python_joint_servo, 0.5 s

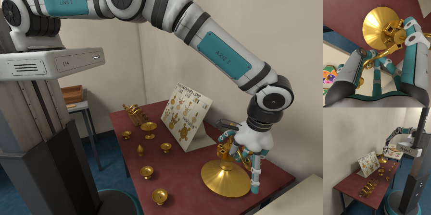R joints 11 84 46 15 57 -38, 726 -72 171, -6 23 -97, 95 32 1, 6, tips 0 -12 146, 89 -29 145, 6 9 146, -6 9 146, -100 -33 140. Torso joints 898. Base. Camera 540 -506 544, -15 91 -40, 99 14 -7
arm.servo_j([0.187, 1.461, 0.802, 0.254, 0.997, -0.670])
arm.gripper.move(0.006)
arm.move_thumb(0.000, -0.012, 0.146)
arm.move_index(0.089, -0.029, 0.145)
arm.move_middle(0.006, 0.009, 0.146)
arm.move_ring(-0.006, 0.009, 0.146)
arm.move_little(-0.100, -0.033, 0.140)
torso.move(0.898)
base.move(0.000, 0.000, 0.000)

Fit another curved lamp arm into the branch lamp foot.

arm.servo_j([0.184, 1.468, 0.798, 0.255, 0.992, -0.668])
arm.gripper.move(0.009)
arm.move_thumb(0.000, 0.013, 0.128)
arm.move_middle(-0.003, -0.011, 0.132)
arm.move_ring(0.004, -0.013, 0.129)
arm.move_little(-0.099, -0.032, 0.140)
